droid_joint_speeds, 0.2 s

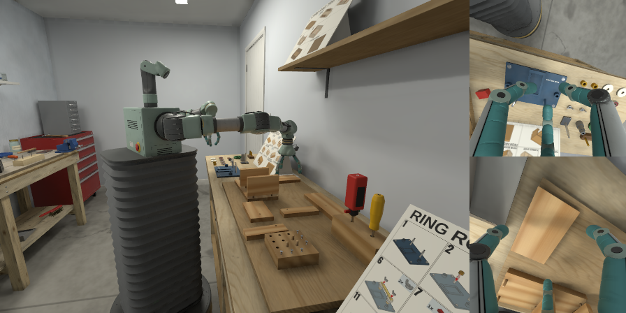R joints 93 29 -110 46 -103 94 -73, 651 -324 92, -1 0 -100, -50 -87 0, 135, tips 0 -76 146, 65 37 146, -65 38 146. L joints 88 37 -73 104 -139 135 121, 490 186 201, 1 2 -100, -25 97 2, 41, tips 0 29 146, 24 -14 147, -25 -15 146. Torso joints 405. Base. Camera -373 -1095 462, 62 75 -22, 77 -64 -1

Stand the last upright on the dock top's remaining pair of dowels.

[-0.01, -0.02, 0.00, -0.05, 0.01, 0.00, -0.03, 0.05, 0.000, 0.000, 0.000, 0.000, 0.000, 0.000, 0.000, 0.000, 0.000, 0.00, 0.00, 0.00, 0.00, 0.00, 0.00, 0.00, 0.71, 0.000, 0.000, 0.000, 0.000, 0.000, 0.000, 0.000, 0.000, 0.000, 0.000, 0.000, 0.000, 0.00]
